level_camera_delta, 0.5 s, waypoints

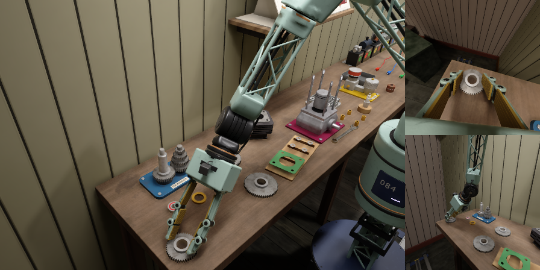R -48 718 536, -41 74 -53, -79 0 61, 62. Base. Camera 1680, 0 57 82, 100 -1 0

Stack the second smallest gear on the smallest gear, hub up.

R499500499500500500460 B500500500
